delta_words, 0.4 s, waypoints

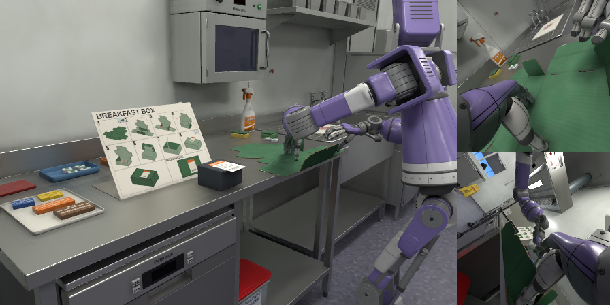R 491 379 1620, -72 69 1, -61 -63 -48, 94, tips 16 -7 125, 21 101 126, 4 101 125, -12 101 122. L 301 427 1584, 0 100 1, 7 1 -100, 78, tips 15 0 124, 21 -93 125, 4 -94 125, -12 -94 122. Base. Camera 1344, 0 26 97, 100 -1 0

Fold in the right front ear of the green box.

R left 43 up 17 away 3 tipnear 8 ccw 15 tipright 4 close 1t499500500i500500500m500500500r500500500 L right 1 down 11 near 4 tipnear 1 close 15t497496501i500501500m500503501r500500500 B500500500
